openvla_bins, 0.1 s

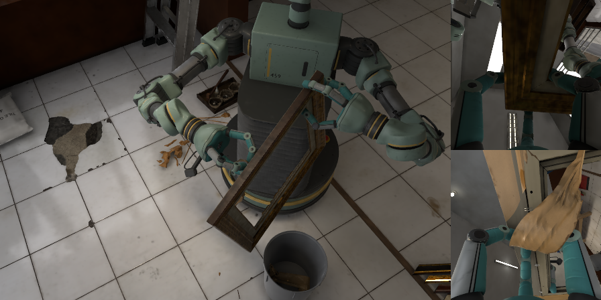R 55 36 889, 77 50 -41, 56 -22 80, 14, tips 0 -17 133, 12 7 133, -11 6 133. L 205 -138 941, -78 -51 37, -36 84 40, 76, tips 0 46 146, 33 -24 146, -46 -20 146. Camera 1713, -1 -59 -81

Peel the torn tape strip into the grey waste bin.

128 128 128 128 128 128 7 128 129 128 126 127 128 130 127 128 128 128 128 128 128 128 109 128 128 128 128 128 128 128 128 128
